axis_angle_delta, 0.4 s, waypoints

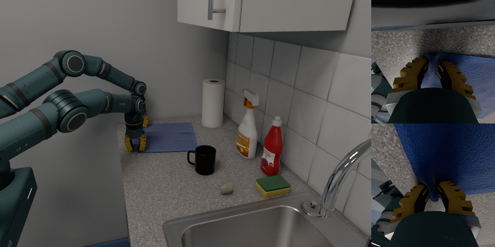R 549 290 15, 1 0 -100, 98 -21 1, 21. L 595 523 15, 1 0 -100, 98 -21 1, 20. Camera 474 -700 561, 26 88 -41, 96 -28 1

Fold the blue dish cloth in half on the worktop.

right position: -0.4 0.1 -0.3; rotation: -0.49 0.87 -0.07 0.5; gripper: 0.6
left position: -0.4 0.1 -0.2; rotation: -0.27 0.96 0.01 0.7; gripper: 0.6
